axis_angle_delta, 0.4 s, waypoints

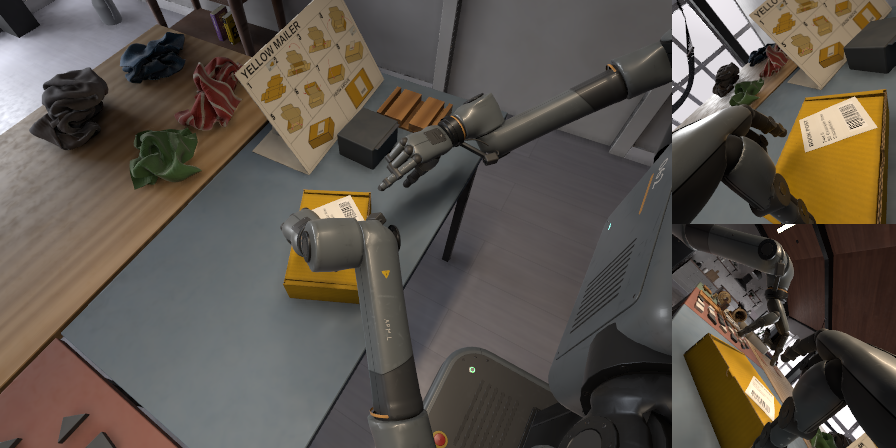R 474 -165 135, 43 55 -72, 22 70 68, 65, tips 16 -9 123, 29 101 125, 6 44 75, -13 40 67. L 531 43 131, 4 -8 -100, -95 31 -6, 67, tips 17 10 123, 29 -103 125, 6 -44 75, -13 -40 67. Base. Camera 230 311 794, 37 -41 -83, -83 -55 -10

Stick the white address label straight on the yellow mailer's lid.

right position: -2.2 0.3 -1.3; rotation: -0.43 0.67 -0.61 15.5; gripper: 6.5; thumb: 0.0 0.0 0.0; index: 0.0 0.1 0.0; middle: 0.0 0.0 0.0; ring: 0.0 0.0 0.0
left position: 1.9 1.5 -0.4; rotation: -0.36 0.85 -0.38 7.6; gripper: 7.0; thumb: 0.0 0.3 -0.1; index: 0.1 -0.2 -0.1; middle: 0.0 0.0 0.0; ring: 0.0 0.0 0.0
base: 0.0 0.0 0.0
